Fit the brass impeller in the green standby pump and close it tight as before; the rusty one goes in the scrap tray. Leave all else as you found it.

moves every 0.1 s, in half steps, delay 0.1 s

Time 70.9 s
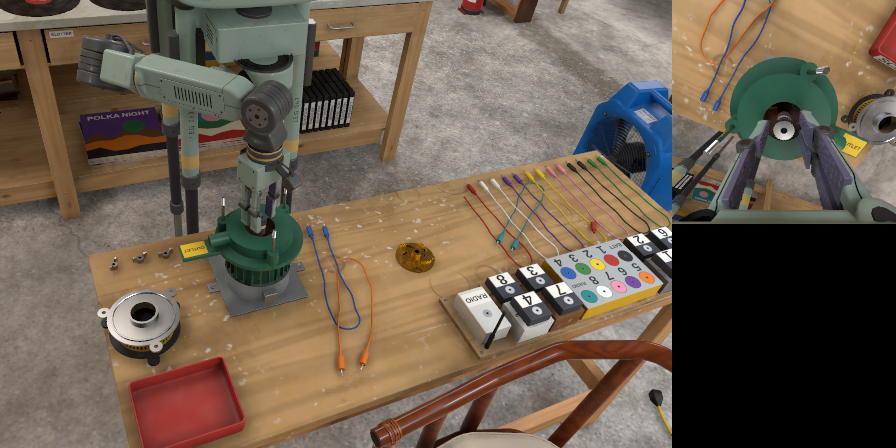C543 R488703465500600500420500440038e410656507

R500500500500626500500e499504498
R500500500500624500500e500500500
R500502500500624500500e499504498
R500500500500624500500e500500500
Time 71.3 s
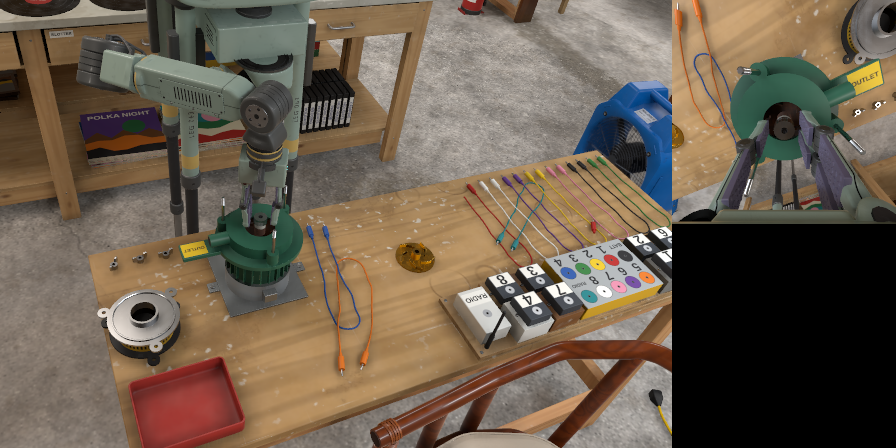C543 R488703465500600500403500524038e410656507

R500500500500626500500e501494504
R500500500500626500500e501496502
R500500500500626500500e500508494
R502500499500626500500e501502497
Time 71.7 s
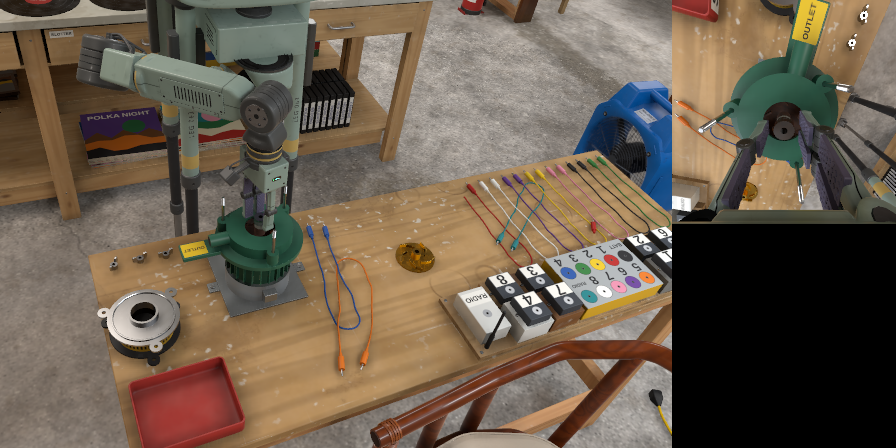C543 R488703465500600500458500591038e409656507

R500500500502616499478e501496502
R500500500502578499500
R500500500500532500500
hold
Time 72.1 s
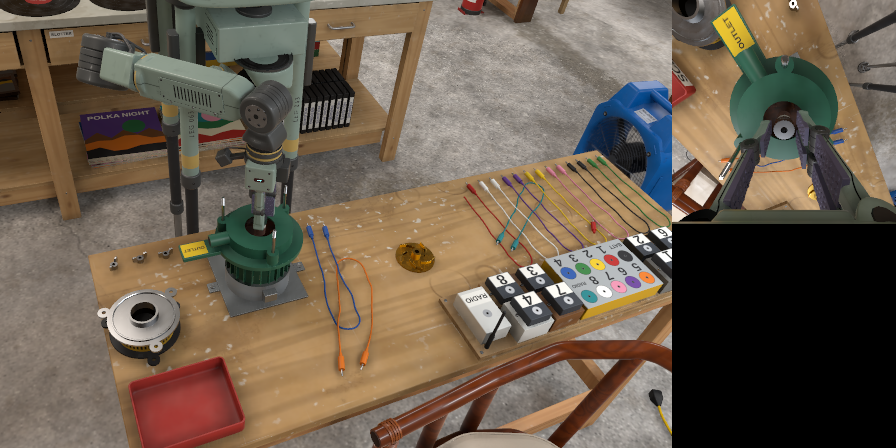C543 R488703465500600500513500599024e410655508

hold
R500500500500500500500
hold
R500500500500474500500e498520488
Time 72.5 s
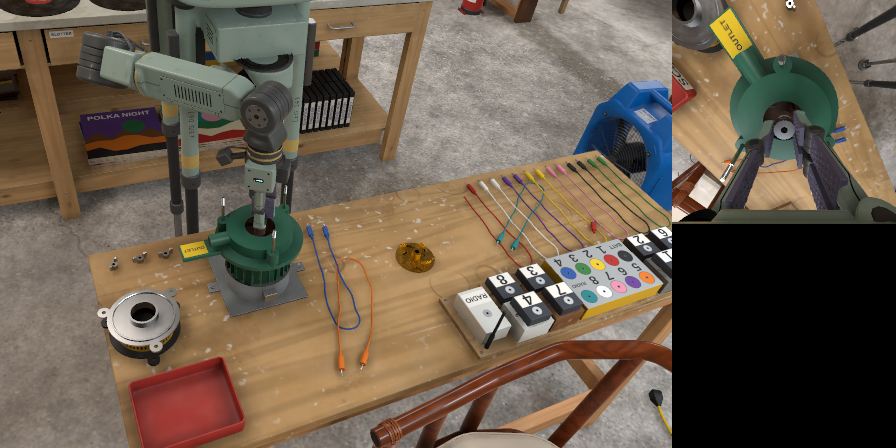C543 R488703465500600500513500599023e410655508

R500500500500428500500
R500500500500392500500
R500500500500378500500e500538477
R500500500500376500500e499514492
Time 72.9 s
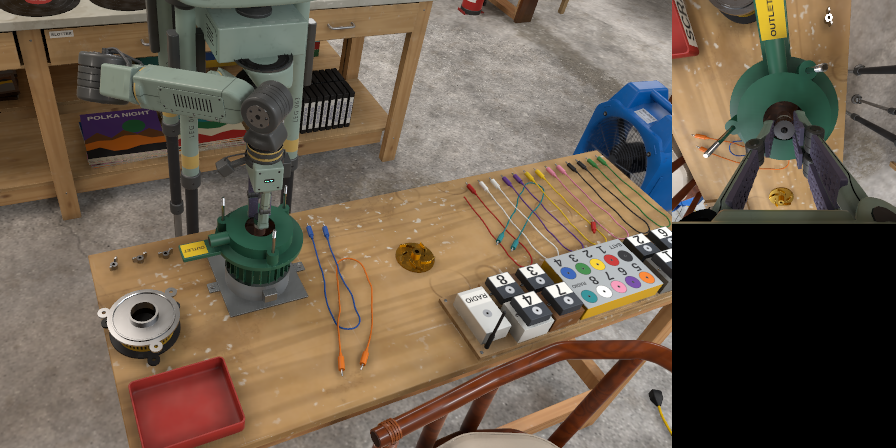C543 R488703465500600500450500587023e409663503

R500500500500376500500e499504498
R500500500500376500500e500500500
R499500498500376500500e499498503
R499500498500374500500e500500500
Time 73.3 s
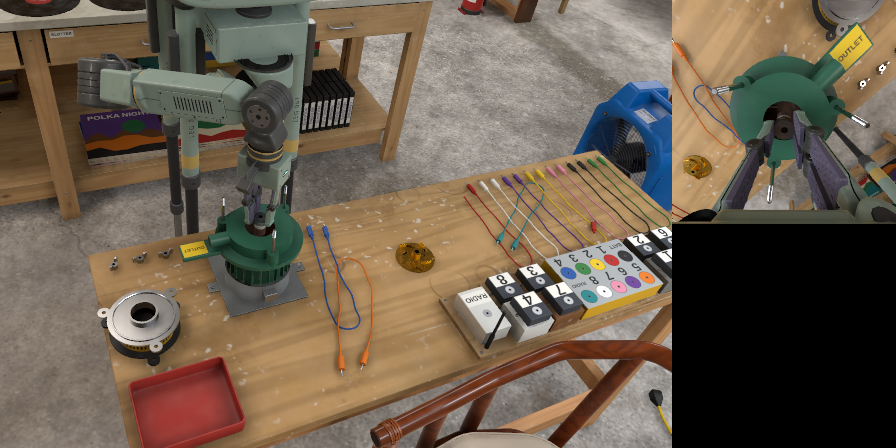C543 R488703465500600500402500518023e409663503

R499500498499374498500e500502500
R499500498499376498500e501498502
R501500497499376498500e499498503
R501500497499378498500e501504497
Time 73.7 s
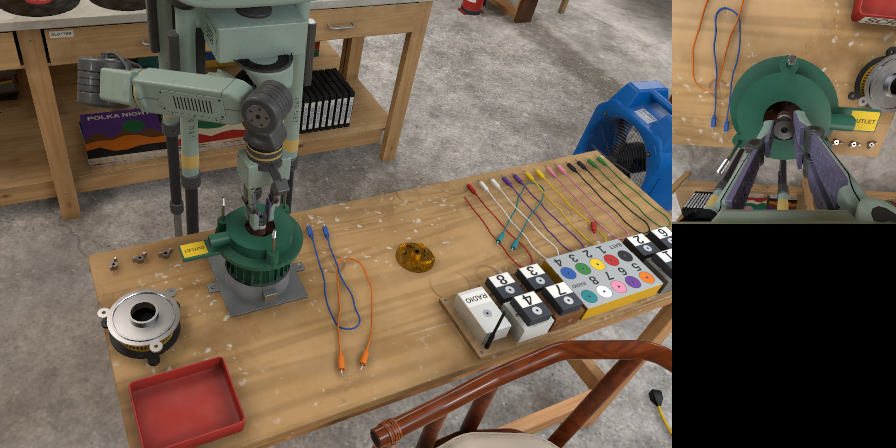C543 R488703465500600500425500434023e409663503

R501500497499378498500e500500500
R501500497499376498500e501498502
R502500499499376498500e503504497
R502500499500376500500e501502497
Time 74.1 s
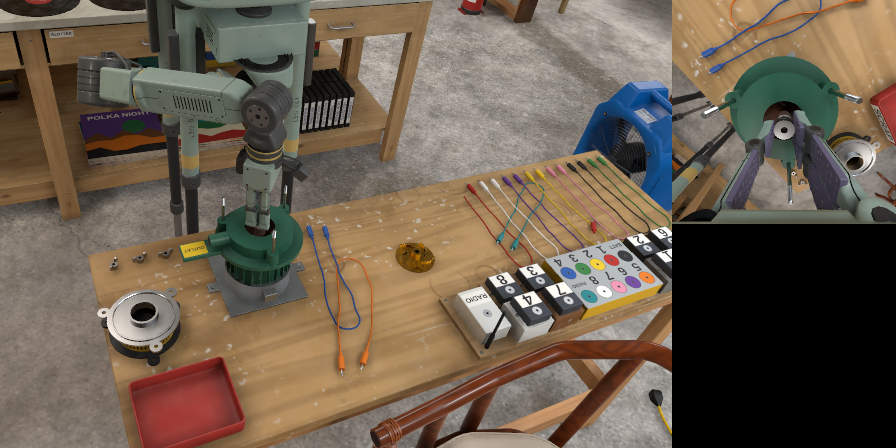C543 R488703465499600500490500400023e409663503

R502500499500374500500e501496502
R502500499502378499500e500500500
R502500499502376499500e499502498
R502500499502374499500e500498500
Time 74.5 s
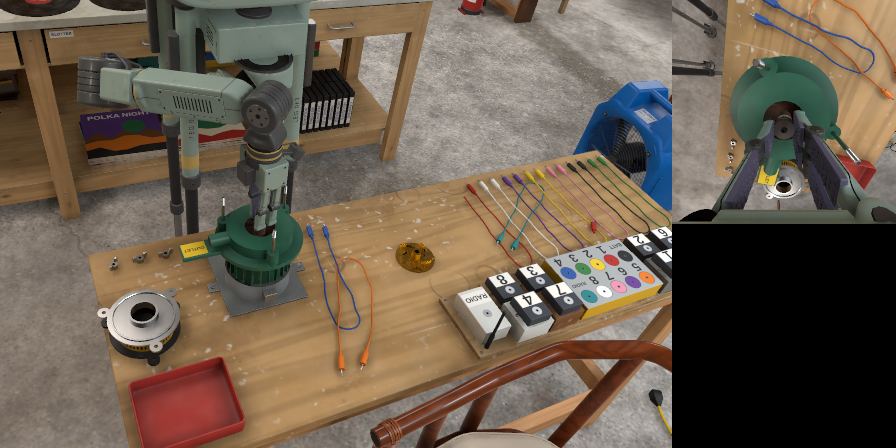C543 R488703465500600500578500437023e409664503

R503500501500374500500e500498500
R503500501500374500500e499504498
R503500501500374500500e500498500
R503500501502374499500e501514491
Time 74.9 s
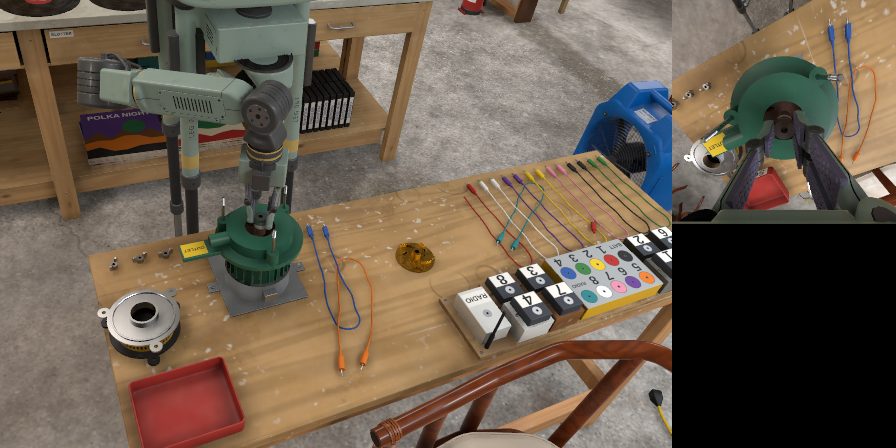C543 R488703465500600499600500509023e409664503

R501500502502376499500e500518489
R501500502502402499515e500512494
R501500502500446500500
R501500502500508500500
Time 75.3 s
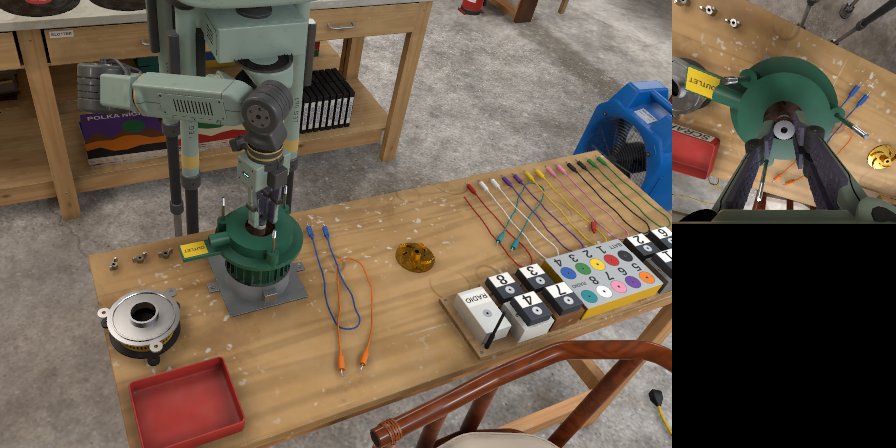C543 R488703465500600500564500577028e409666501

R500500500500570500500e500462522
R500500500500610500500
R500498500500622500500
R500500500500624500500e503472518
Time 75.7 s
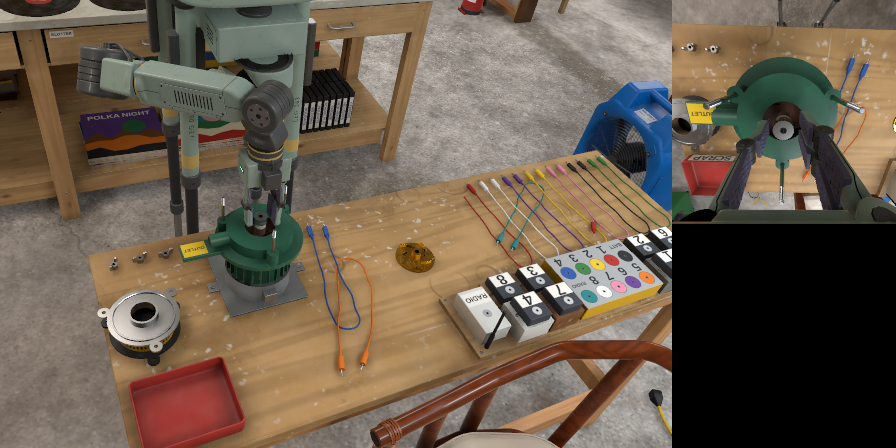C543 R488703465499600500597501523038e410656507

R499500498499624498500e500498504
R500500500499624498500e497512497
R500498500500624500500e500500500
R500500500500624500500e499502498
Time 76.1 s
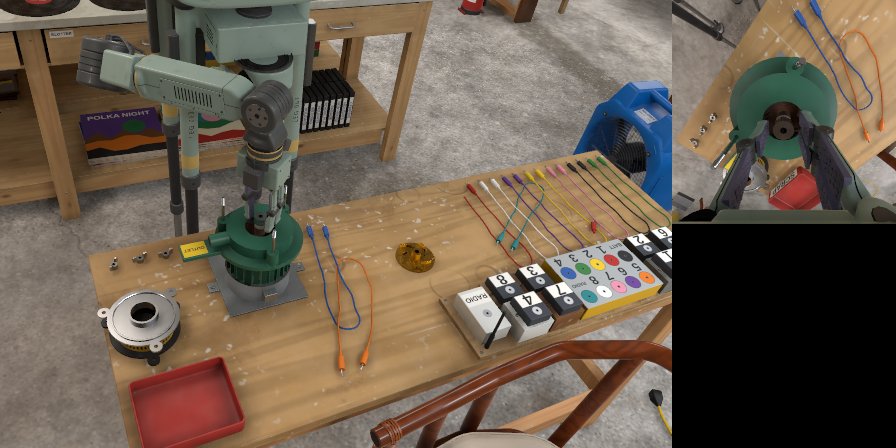C543 R488703465500600500579500439038e410656507

R500500500500624500500e499502498
R500500500502626499500e499508496
R500500500502626499500e500500500
R500500500500626500500e500494504
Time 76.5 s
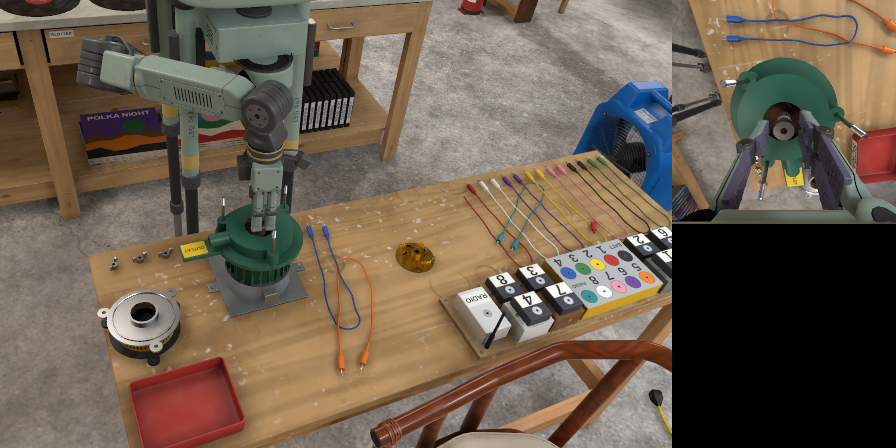C543 R488703465500600500514500401038e410656507

R498500501500624500500e501498502
R500500500500624500500e500502500
R500500500500624500500e501504497
R500500500501626502500e502498499
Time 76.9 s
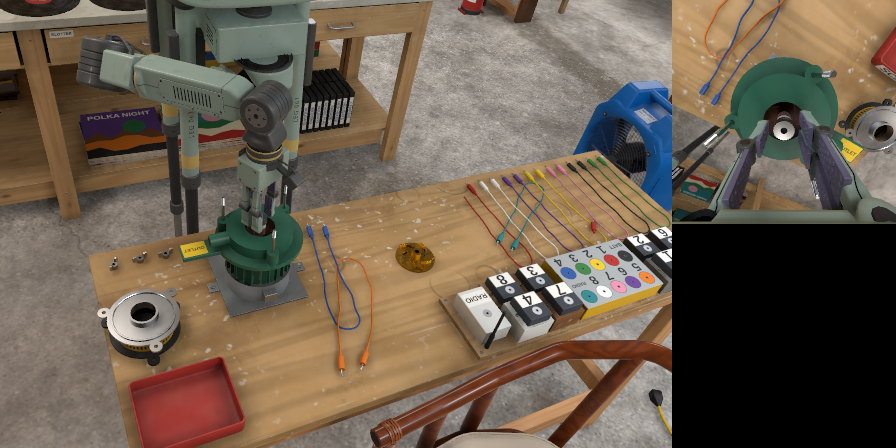C543 R488703465500600500432500426038e410656507

R500500500500624500500e499504498
R500500500500624500500e500500500
R500500500500624500500e501494504
R500500500500626500500e501494504
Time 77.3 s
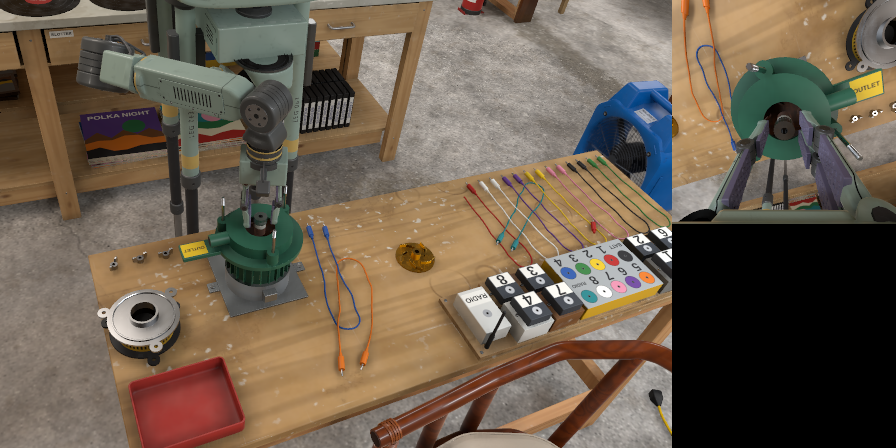C543 R488703465500600500401500516038e410656508

R500500500500626500500e500506496
R500500500500626500500e500508494
R500500500500624500500e503496501
R500500500500624500500e501494504
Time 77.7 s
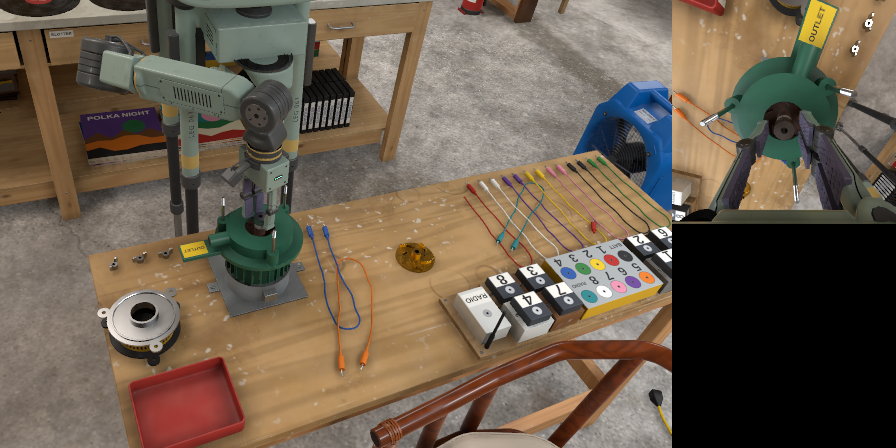C543 R488703465500600500441500581038e410657507

R500500500502624499500e501494504
R500500500502600499478e501502497
R500500500500554500500
hold
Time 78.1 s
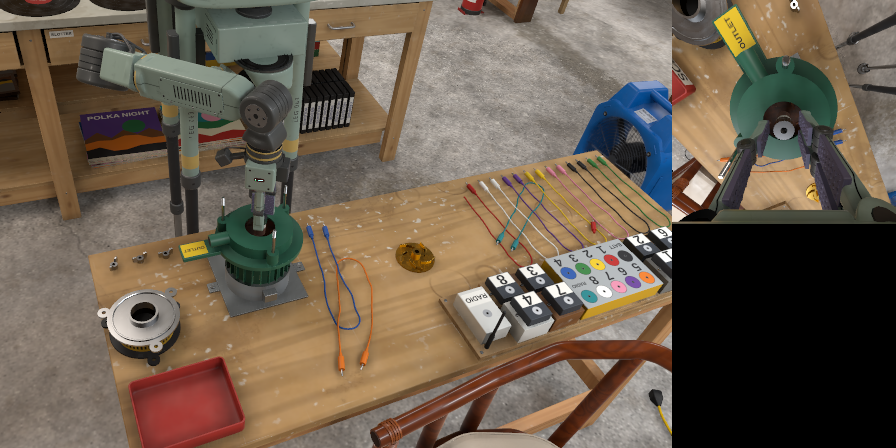C543 R488703465500600500513500599034e410656508

hold
hold
hold
hold
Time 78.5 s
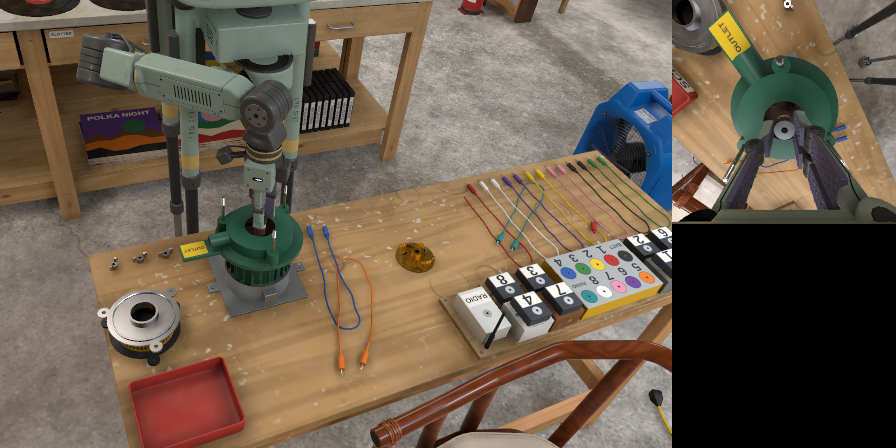C543 R488703465500600500516500599023e410655508

R501500502500452500490
R501500502500402500500e495556465
R501500502500378500500e497546471
R500500500500374500500e501524485
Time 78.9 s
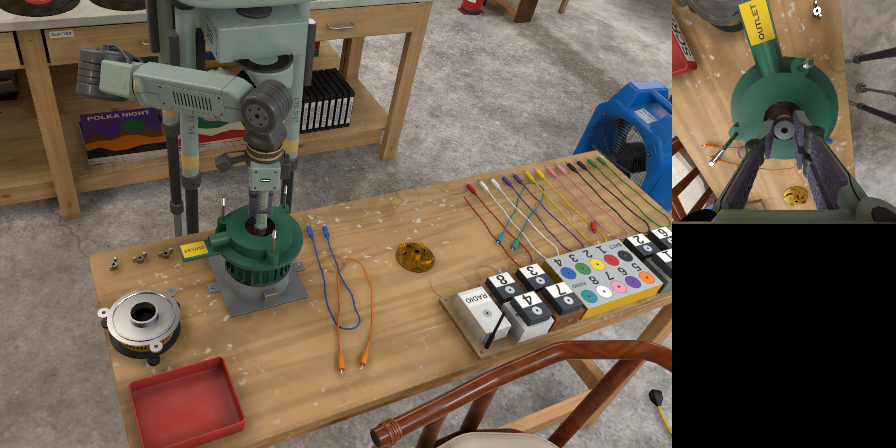C543 R488703465500600500473500596023e409660505

R500500500500374500500e500508496
R500500500500374500500e500500500
R500500500500374500500e501494502
R500500500500374500500e499502498
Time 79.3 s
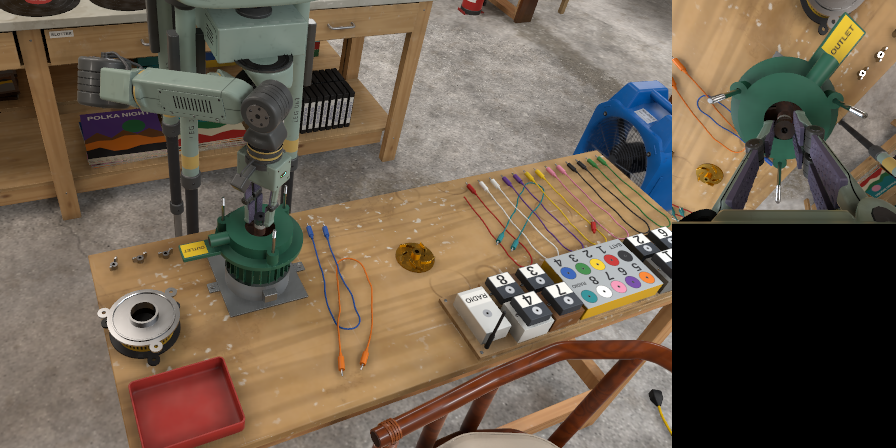C543 R488703465500600500405500530023e409663503

R500500500500374500500e501502497
R499500498500374500500e502498499
R499500498500374500500e501502497
R499500498499376498500e500502500
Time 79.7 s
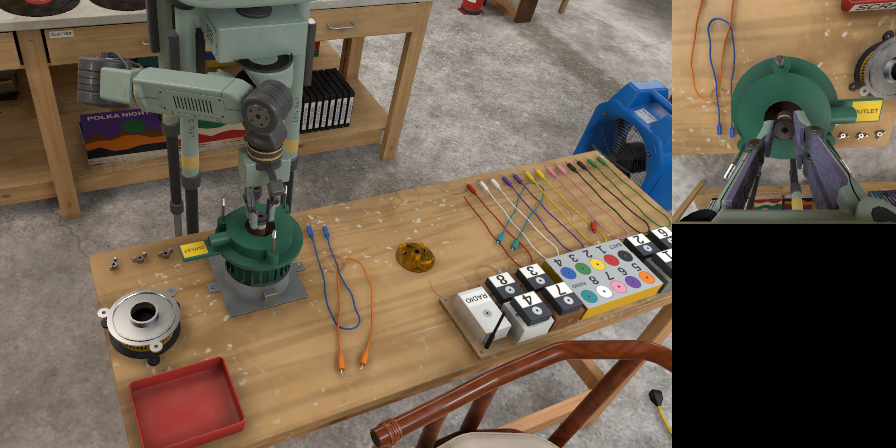C543 R488703465500600500411500454023e409663503

R499500498499376498500e501498502
R501500497499374498500e500500500
R501500497499374498500e499504498
R501500497499374498500e502500499
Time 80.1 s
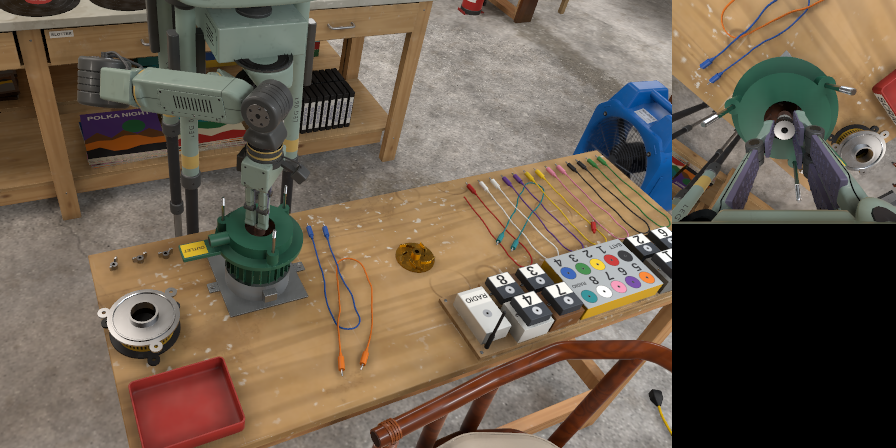C543 R488703465500600500490500401023e409663503

R501500497499376498500e501498502
R502500499499376498500e499506498
R502500499499374498500e500500500
R502500499500376500500e500498500
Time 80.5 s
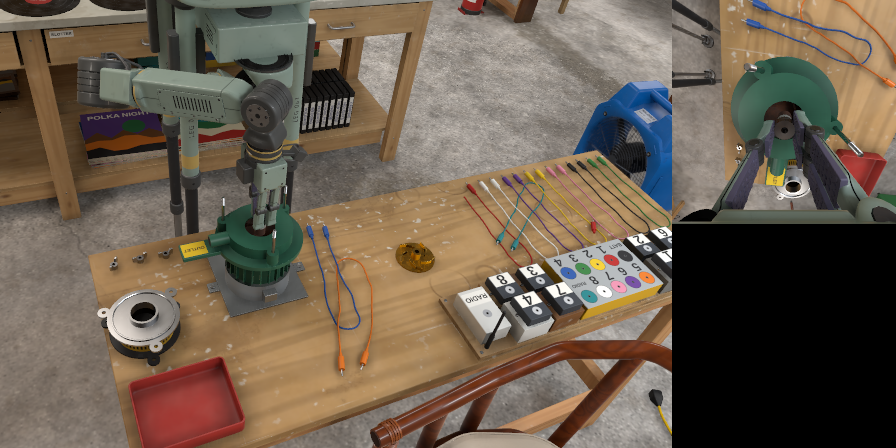C543 R488703465500600500570500429023e409663503

R502500499500374500500e501502497
R502500499499376498500e501506497
R502500499499376498500e501498502
R503500501500376500500e500506496
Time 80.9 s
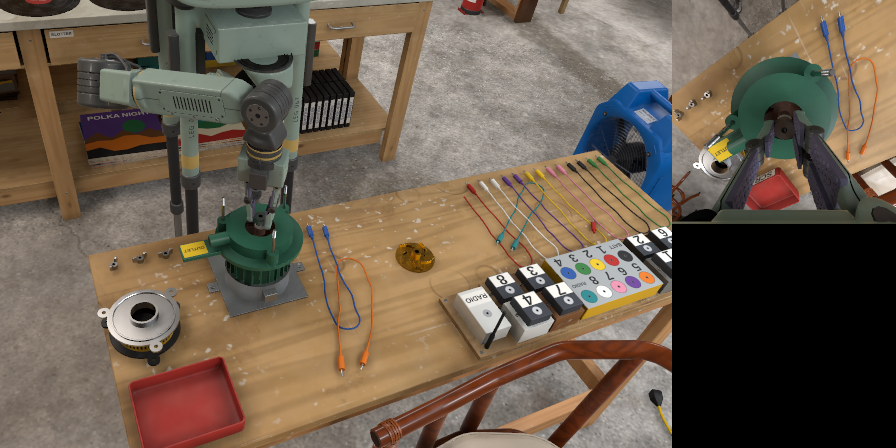C543 R488702465500600500600500508023e409663503

R503500501502374499500e500506496
R503500501502384499515e499522487
R503500501500420500500
R500500500500474500500
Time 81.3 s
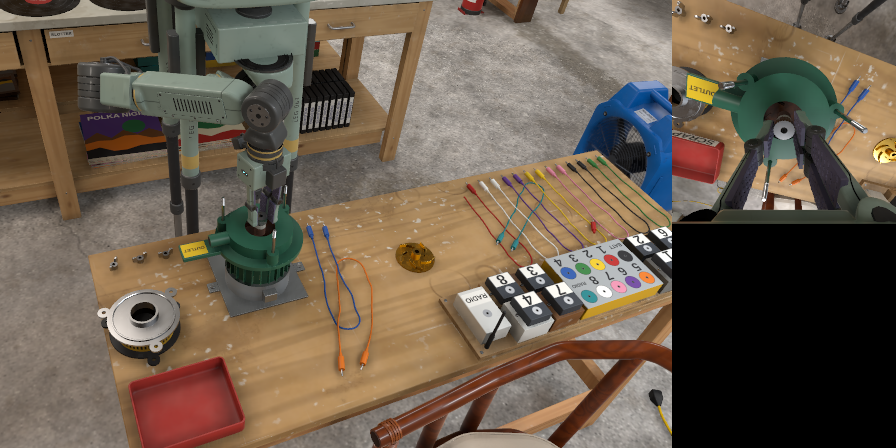C543 R488702465500600500566500575031e409667501

R498500501500542500500e498476516
R498498501500594500500
R500498500500618500500e502434540
R502500499500624500500e503454529
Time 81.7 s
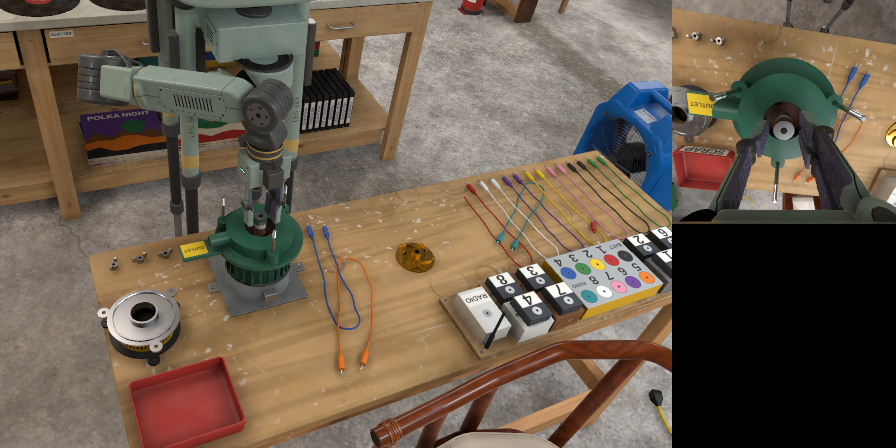C543 R488702465500600500594501533038e410659505

R500500500500622500500e500484511
R500500500499624498500e500498504
R500500500500622500500e498502501
R500500500500622500500e499502498
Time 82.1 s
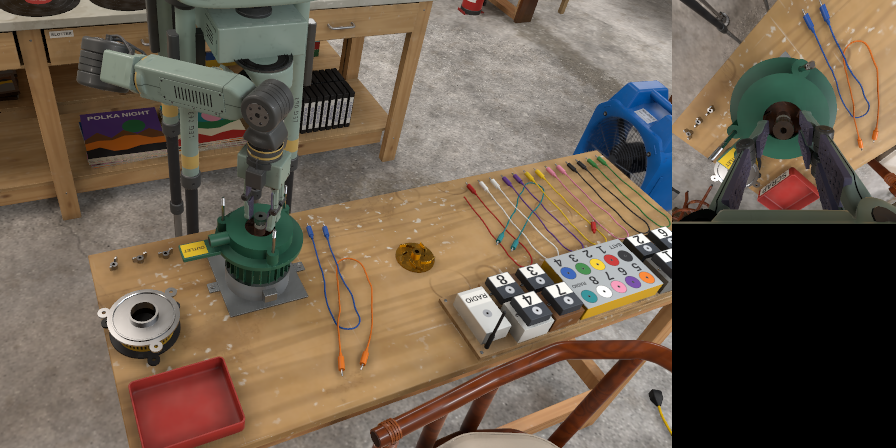C543 R488702465500600500591500459038e410656507

R500500500500626500500e501496502
R500500500500628500500e499498503
R500500500500626500500e499506498
R500500500500624500500e499508496
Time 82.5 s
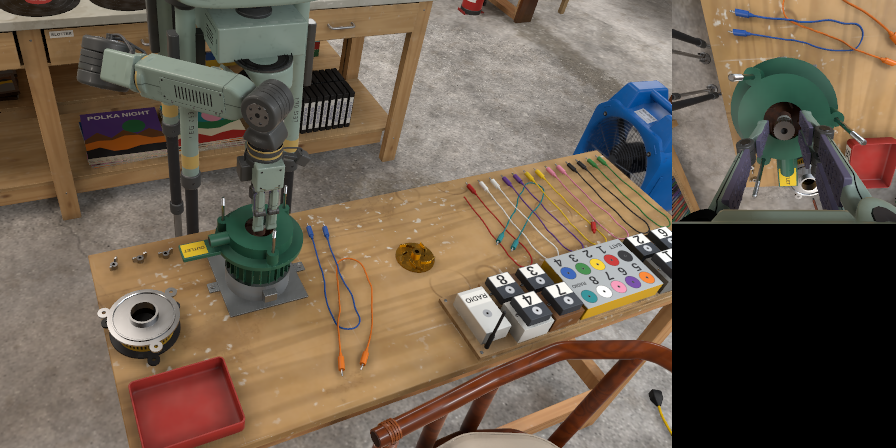C543 R488702465500600500514500401038e410656507

R500500500500622500500e499498503
R500500500500626500500e499496503
R500500500500626500500e500500500
R500500500500624500500e499508496
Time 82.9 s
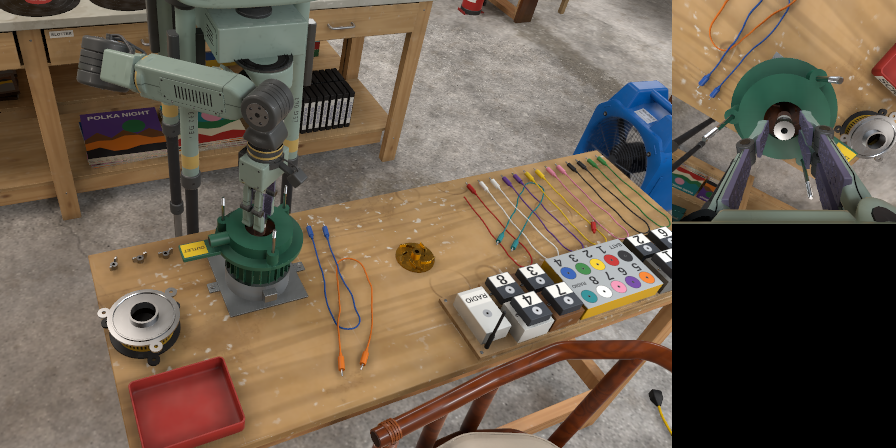C543 R488702465500600500433500426038e410656507

R500500500500626500500e500500500
R500500500500624500500e501496502
R500500500500626500500e500498500
R500500500500626500500e501498502
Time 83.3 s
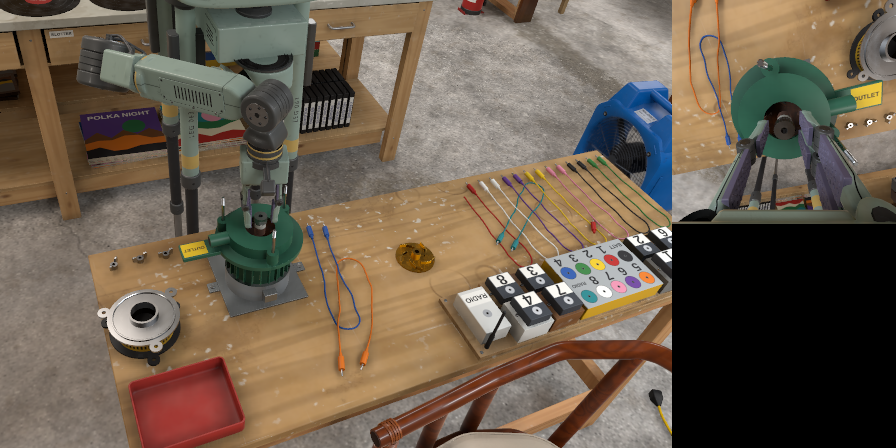C543 R488702465500600500400500505038e410656507

R500500500500626500500e500500500
R500500500500626500500e499504498
R500500500500622500500e499506496
R500500500502622499500e501498502
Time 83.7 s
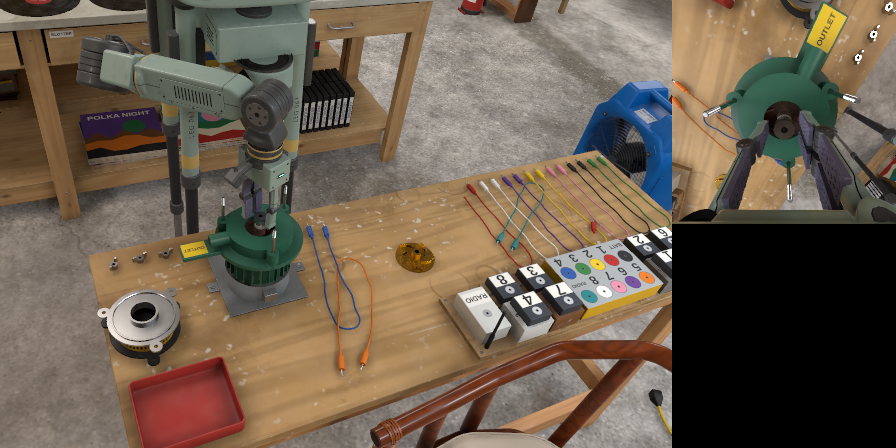C543 R488702465500600500432500573038e410656507

R500500500502626499500e501492504
R500500500500620500478e502490506
R500500500500576500500
R500500500500534500500
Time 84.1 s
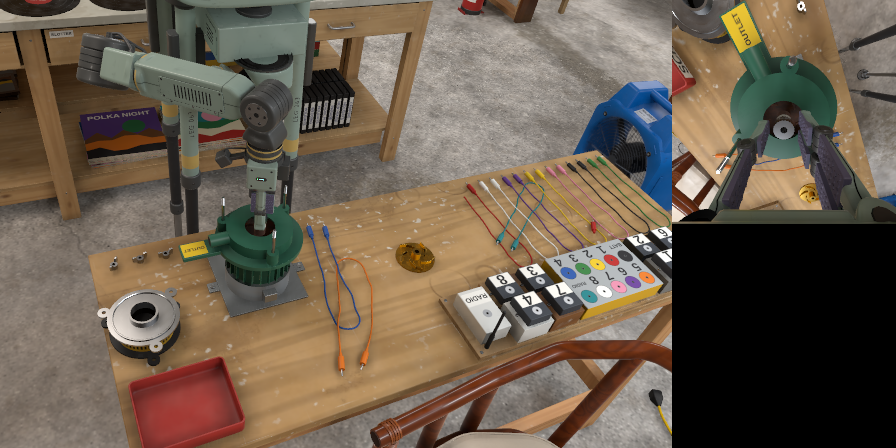C543 R488702465500600500509500600034e410655508

hold
hold
R501500502500450500500
R501500502500400500500e495558464
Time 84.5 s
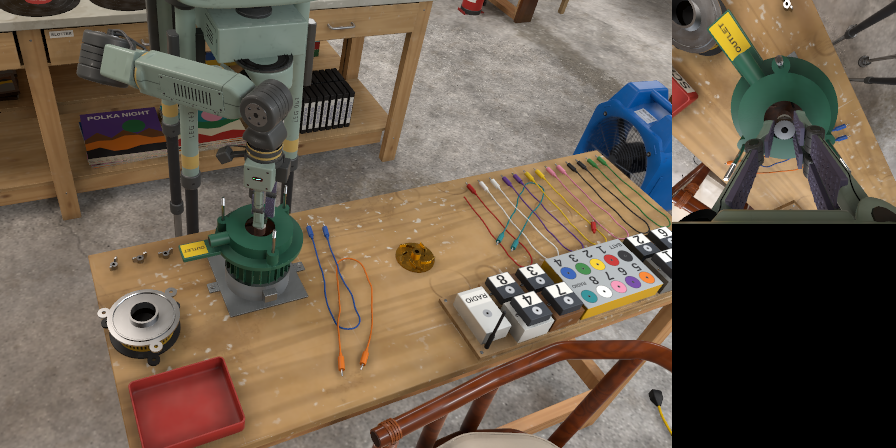C543 R488702465500600500506500600023e410656508

R501500502500374500490
R500500500500376500500e497536480
R500500500500374500500e500506496
R500500500500376500500e500500500
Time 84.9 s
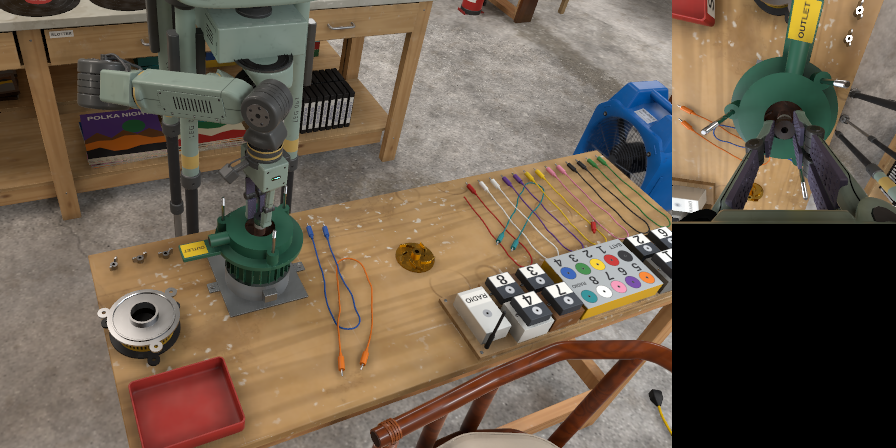C543 R488702465500600500434500575023e409664502

R500500500500376500500e499504498
R500500500500376500500e501496502
R500500500500376500500e499496503
R499500498499378498500e499506498
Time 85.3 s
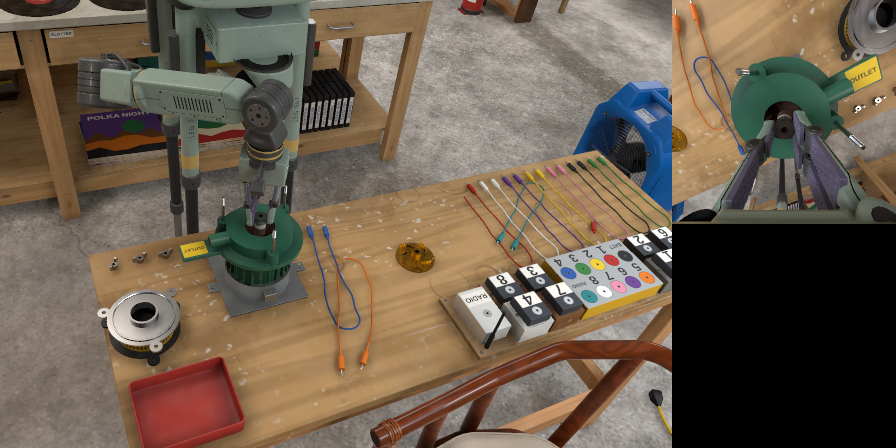C543 R488702465500600500400500497023e409664503

R499500498499376498500e500502500
R499500498500374500500e500488506
R499500498500374500500e500492504
R501500497499376498500e499504498
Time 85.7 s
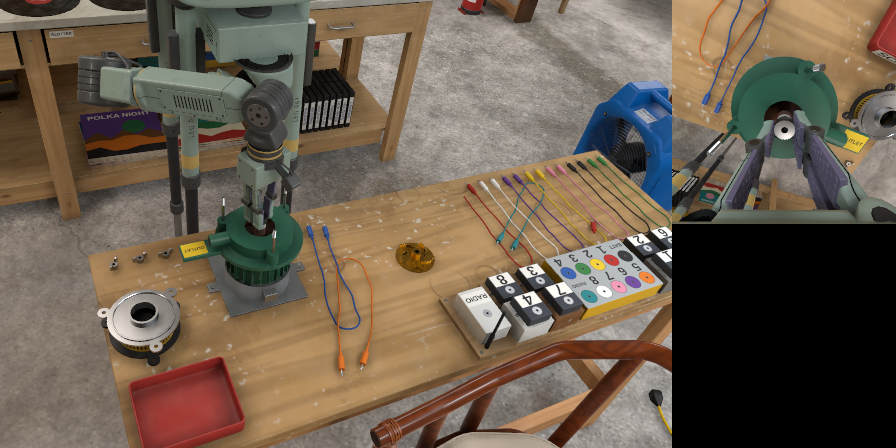C543 R488702465499600500449500414023e409663503

R501500497499378498500e500502500
R501500497499376498500e501498502
R501500497499374498500e499506498
R502500499499378498500e499504498
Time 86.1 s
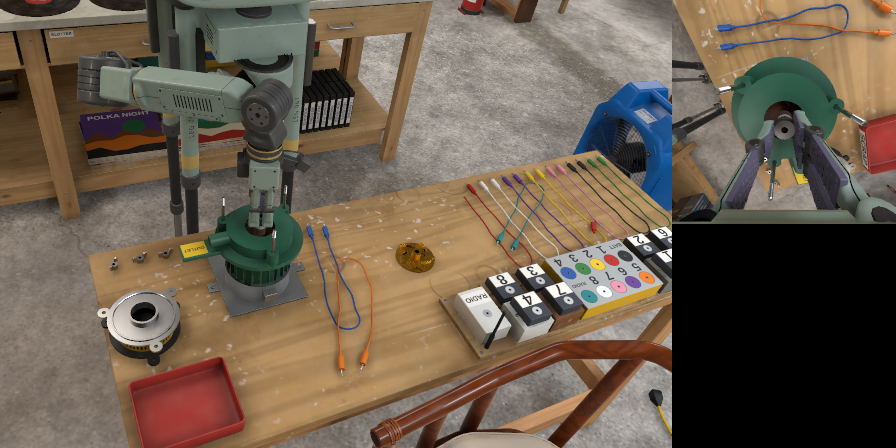C543 R488702465499600500522500403023e409663503

R502500499500374500500e499496503
R502500499500374500500e502498499
R502500499499376498500e501506497
R502500499502376499500e500500500
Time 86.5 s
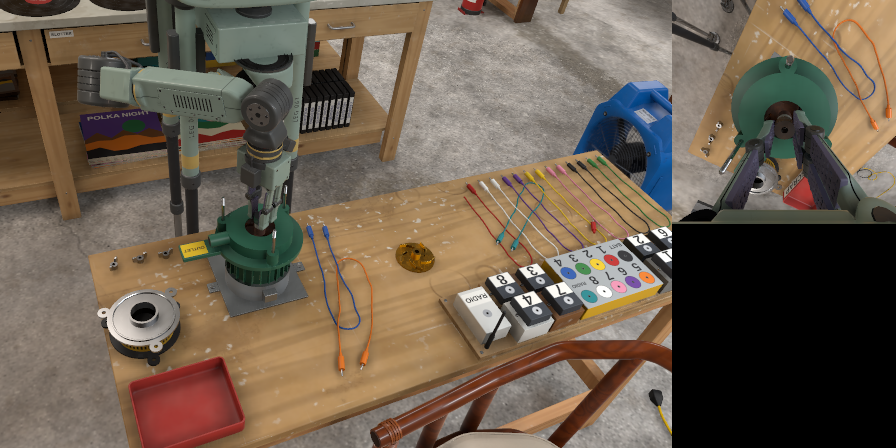C543 R488702465500600500594500465023e409663503

R503500501500374500500e500498500
R503500501499374498500e499510496
R503500501500374500500e499514492
R503500501502384499515e501514491
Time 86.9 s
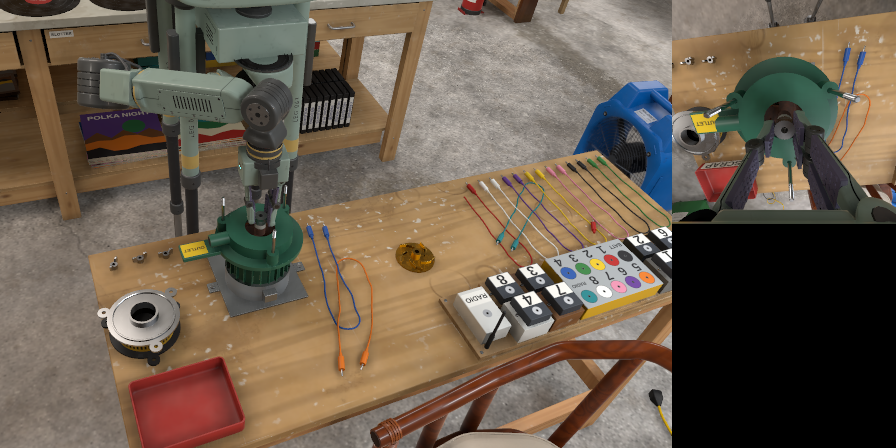C543 R488702465500600499592500540023e409664503

R503500501502420499500
R501500502500472500500
R500500500500538500500e499474515
R500500500500586500500
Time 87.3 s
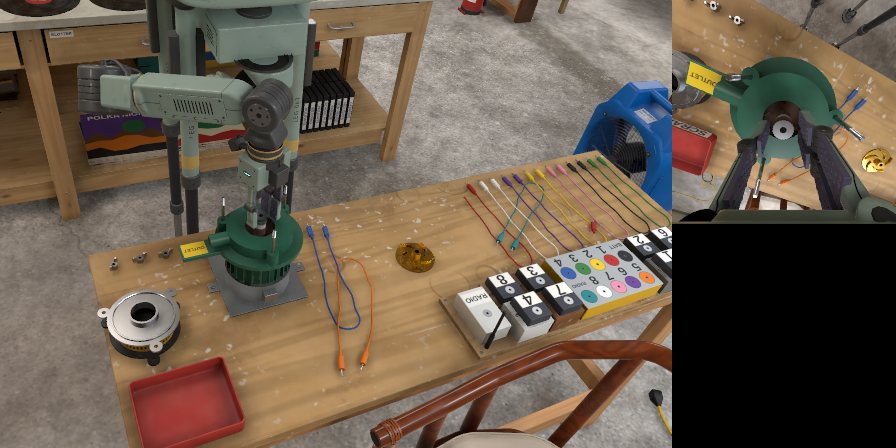C543 R488702465500600500572500570038e409664502

R500498500500612500500
R498500501500618500500e502460527
R498500501500616500500e501480515
R500500500500616500500e500496504
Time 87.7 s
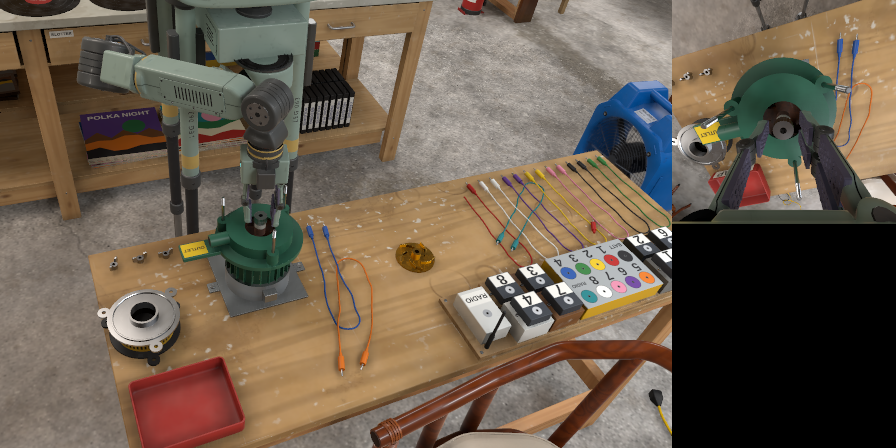C543 R488702465500600500600500506038e410656507

R500500500500616500500e499506496
R500500500500616500500e500498500
R500500500500616500500e501496502
R500500500500614500500e499504498
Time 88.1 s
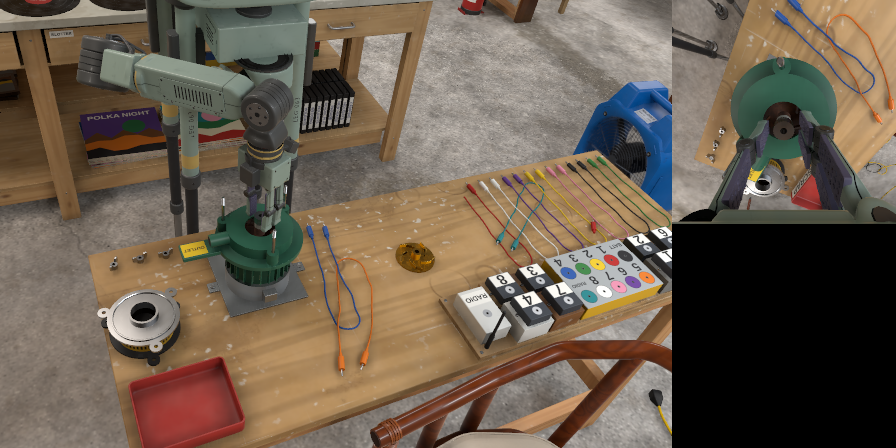C543 R488702465500600500572500431038e410656507

R499500498500614500500e500510494
R499500498500614500500e501498502
R500500500500618500500e501496502
R501500502500616500500e499502498
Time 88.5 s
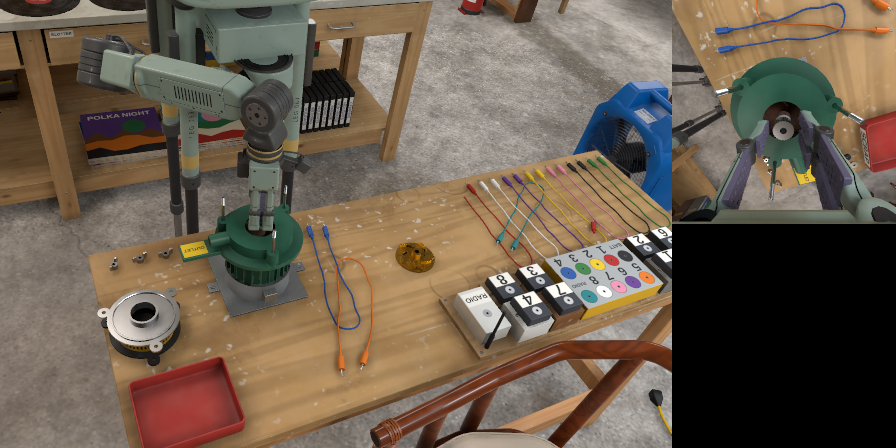C543 R488702465500600500489500401038e410656507

R500500500500616500500e499504498
R500500500500616500500e500502500
R500498500500618500500e500500500
R500500500500614500500e501496502
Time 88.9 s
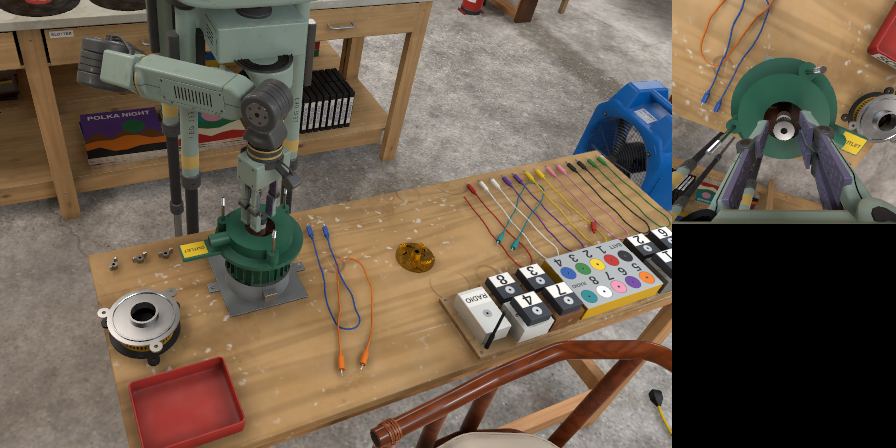C543 R488702465500600500420500440038e410656507

R500502500500618500500e500500500
R500500500500612500478e498512494
R500500500500572500500e499514492
R500500500500532500500
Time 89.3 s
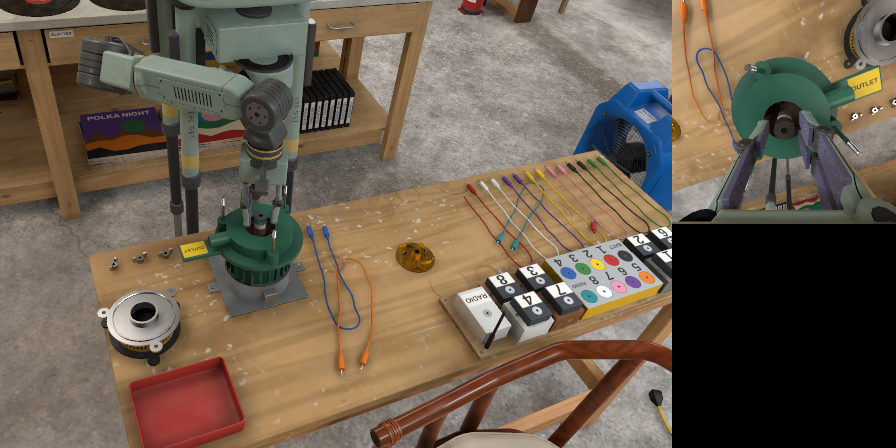C543 R488702465500600500400500508033e410658506

hold
hold
hold
hold
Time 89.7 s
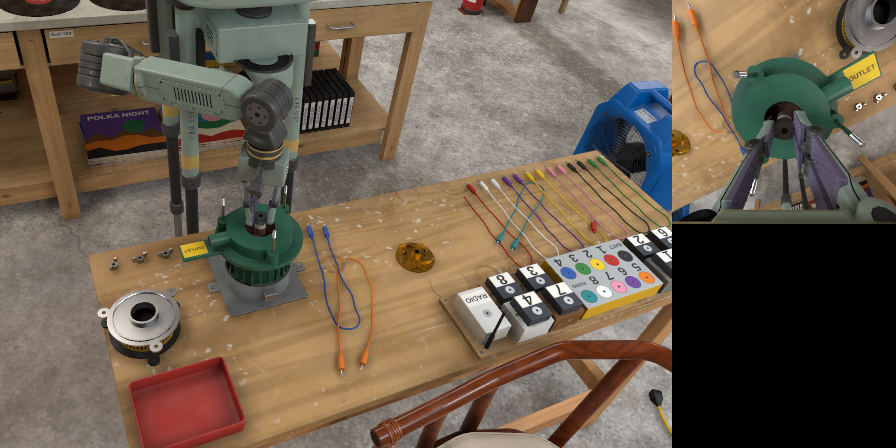C543 R488702465500600500401500511024e410657506

hold
R500500500500500500490
R500500500500492500500
R500500500500454500500
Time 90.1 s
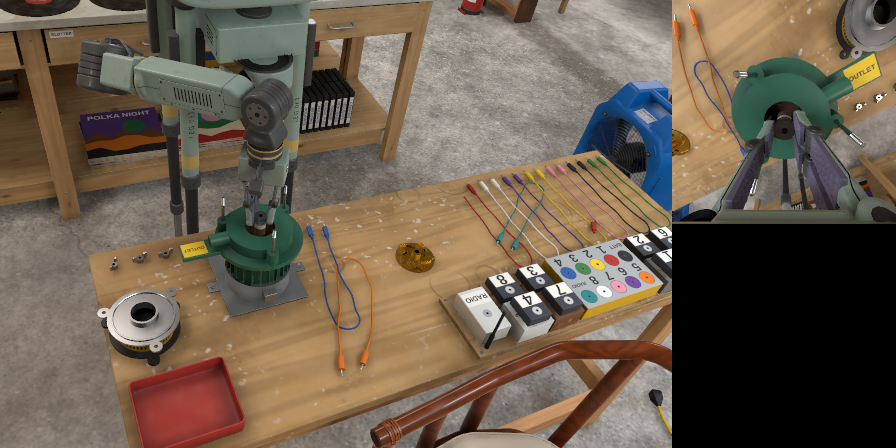C543 R488702465500600500400500509023e410658506

R500498500500412500500
R500498500500390500500e498532479
R500498500500384500500e500506496
R500498500500384500500e501502497
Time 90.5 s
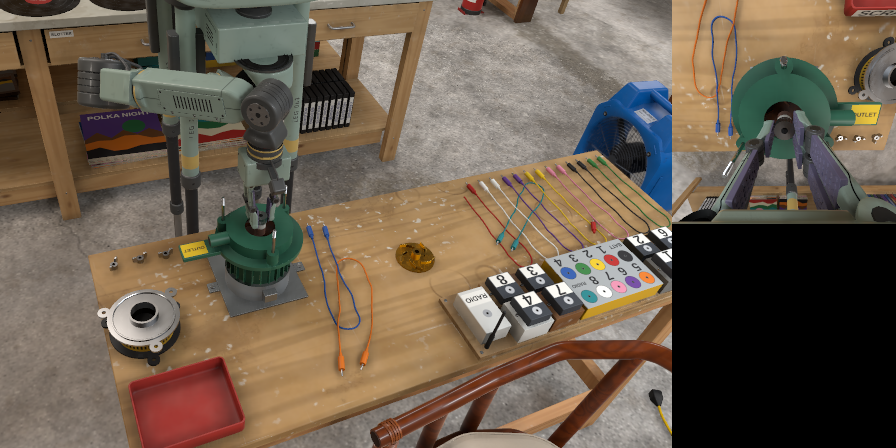C543 R488702465500600500418500443023e409663503

R499498498500384500500e500500500
R499498498500384500500e501494502
R499498498500384500500e501500497
R499496498500382500500e500498500
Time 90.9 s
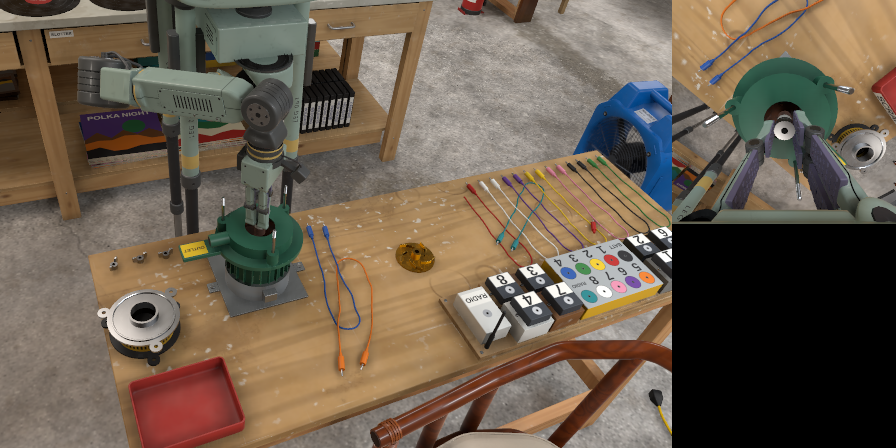C543 R488702465500600500487500401023e409663503

R501496497500384500500e501490504
R501496497500386500500e500498500
R501496497499384498500e503502497
R502496499499382498500e501496502
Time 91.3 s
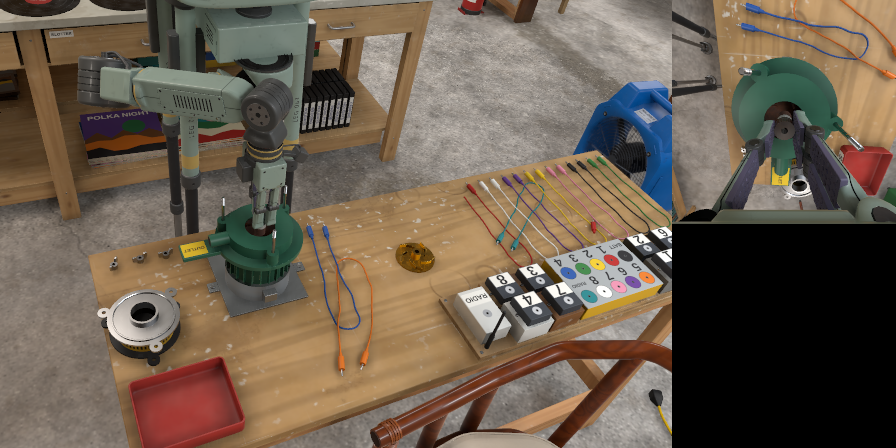C543 R488702465500600500555500416023e409663503

R502496499500382500500e501500497
R502496499500386500500e500498500
R502496499499382498500e503496501
R502494499499382498500e500500500
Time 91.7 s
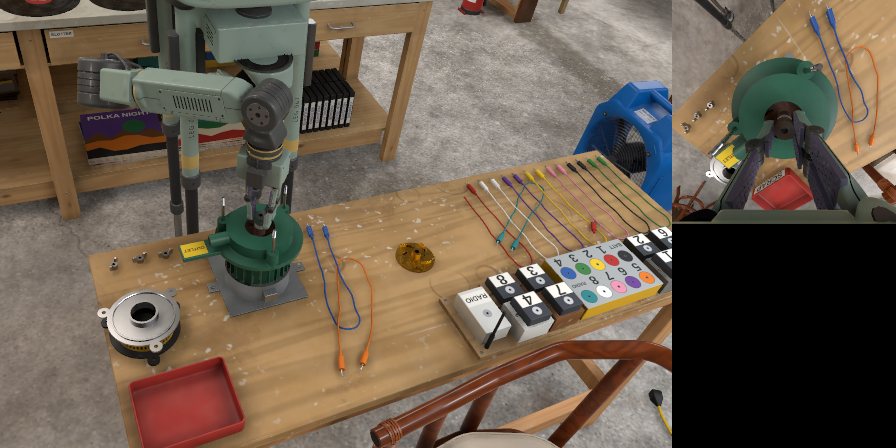C543 R488702465500600500599500485023e409663503

R502496499500384500500e500498500
R500500500500384500500e500518489
R500500500500390500500
R500500500500430500500
